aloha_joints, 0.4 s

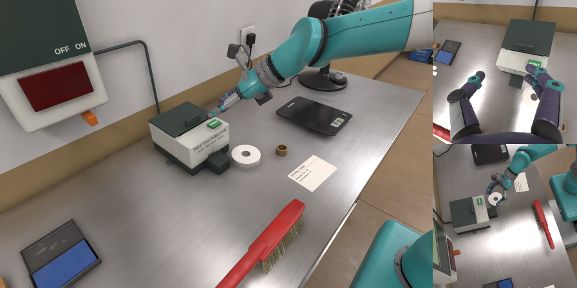R joints -2 11 100 29 35 41, 555 89 205, 66 33 -67, 33 -93 -14, 63, tips 0 -39 122, 10 38 123, -10 38 123. Torso joints 517. Camera 216 439 492, 55 -55 -63, -72 -69 -3
[-0.039, 0.184, 1.737, 0.504, 0.609, 0.716, 0.60, 0.000, -0.039, 0.122, 0.010, 0.038, 0.123, -0.010, 0.038, 0.123, 0.517]

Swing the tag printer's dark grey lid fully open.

[-0.148, 0.409, 1.434, -0.245, 0.665, 1.547, 0.60, 0.000, -0.039, 0.122, 0.010, 0.039, 0.123, -0.010, 0.039, 0.123, 0.517]
